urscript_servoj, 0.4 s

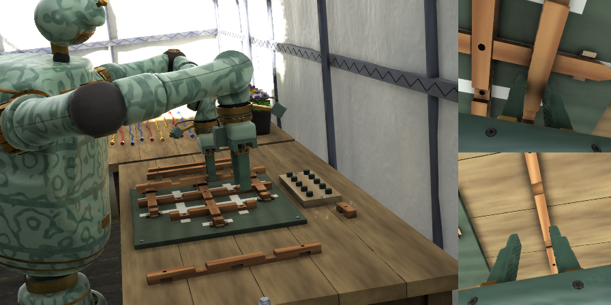R joints 116 48 -97 101 -117 111 -3, 521 -241 155, 0 0 -100, 33 -94 0, 37. L joints 113 62 -114 134 110 -91 113, 385 252 40, 0 1 -100, -26 97 1, 21. Torso joints 236. Base. Camera 667 -1535 515, -12 97 -23, 99 10 -10
servoj([2.0261, 0.8325, -1.6947, 1.7638, -2.0379, 1.9378, -0.0468]) # right
rq_move(170) # right
servoj([1.9673, 1.0846, -1.9825, 2.3303, 1.9227, -1.5928, 1.9749]) # left
rq_move(206) # left
set_torso([0.236])
set_base([0.000, 0.000, 0.0000])

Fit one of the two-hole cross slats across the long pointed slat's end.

servoj([1.9281, 1.0801, -1.9900, 2.3189, 1.8721, -1.5672, 1.9670]) # left
rq_move(255) # left
set_base([0.000, 0.000, 0.0004])
